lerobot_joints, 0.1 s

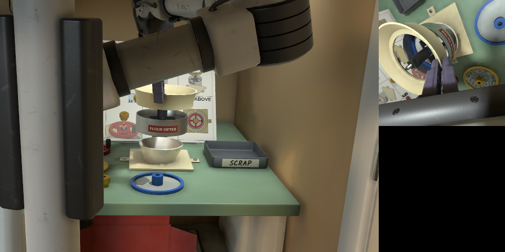R joints 76 107 -77 121 -85 75 -47, 714 -77 1036, 41 3 -91, -91 -9 -41, 5. Torso joints 621. Base. Camera -232 -350 1221, 95 20 -25, 22 -97 6
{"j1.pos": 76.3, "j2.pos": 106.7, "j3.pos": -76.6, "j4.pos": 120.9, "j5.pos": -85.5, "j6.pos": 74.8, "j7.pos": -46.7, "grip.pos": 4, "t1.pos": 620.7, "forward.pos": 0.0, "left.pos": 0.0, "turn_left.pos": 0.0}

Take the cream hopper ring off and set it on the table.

{"j1.pos": 80.9, "j2.pos": 107.9, "j3.pos": -70.7, "j4.pos": 119.0, "j5.pos": -80.0, "j6.pos": 78.2, "j7.pos": -52.1, "grip.pos": 2, "t1.pos": 620.7, "forward.pos": -0.2, "left.pos": -0.1, "turn_left.pos": 0.0}
